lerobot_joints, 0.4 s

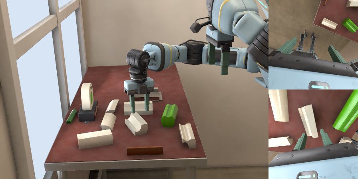R joints 117 43 -83 80 -91 96 -66, 592 -294 974, 1 1 -100, -98 -22 -1, 48. L joints 152 6 -80 88 -55 102 -91, 364 -38 1210, 0 0 -100, 0 -100 0, 110. Torso joints 407. Base. Camera 758 1057 1556, -10 -93 -34, -99 12 -5
{"right_j1.pos": 117.2, "right_j2.pos": 42.7, "right_j3.pos": -83.4, "right_j4.pos": 79.6, "right_j5.pos": -90.7, "right_j6.pos": 96.1, "right_j7.pos": -65.7, "right_grip.pos": 44, "left_j1.pos": 151.7, "left_j2.pos": 6.1, "left_j3.pos": -80.5, "left_j4.pos": 88.1, "left_j5.pos": -54.8, "left_j6.pos": 102.3, "left_j7.pos": -91.0, "left_grip.pos": 100, "t1.pos": 406.9, "forward.pos": 0.0, "left.pos": 0.0, "turn_left.pos": 0.0}

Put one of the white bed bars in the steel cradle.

{"right_j1.pos": 112.7, "right_j2.pos": 43.2, "right_j3.pos": -84.5, "right_j4.pos": 79.6, "right_j5.pos": -93.2, "right_j6.pos": 91.4, "right_j7.pos": -66.4, "right_grip.pos": 44, "left_j1.pos": 151.7, "left_j2.pos": 6.1, "left_j3.pos": -80.4, "left_j4.pos": 88.1, "left_j5.pos": -54.7, "left_j6.pos": 102.3, "left_j7.pos": -90.9, "left_grip.pos": 100, "t1.pos": 406.8, "forward.pos": 0.0, "left.pos": 0.0, "turn_left.pos": 0.0}
